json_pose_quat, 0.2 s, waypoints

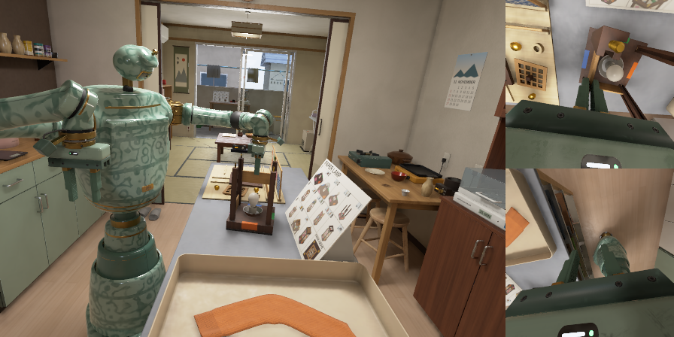R 419 -419 1120, 0 0 -100, -86 -51 0, 40. L 526 239 1038, -1 -1 -100, 38 -93 1, 5. Base. Camera 1032 -777 1405, -44 85 -30, 87 48 7
{"right": {"position": [0.419, -0.419, 1.120], "rotation": [0.001, -0.870, 0.494, 0.001], "gripper": 0.040}, "left": {"position": [0.526, 0.239, 1.038], "rotation": [0.004, 0.981, 0.193, -0.004], "gripper": 0.005}, "base": [0.000, 0.000, 0.000]}

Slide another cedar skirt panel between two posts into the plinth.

{"right": {"position": [0.419, -0.418, 1.120]}, "left": {"position": [0.526, 0.240, 1.001], "rotation": [0.026, 0.981, 0.193, 0.002], "gripper": 0.006}}
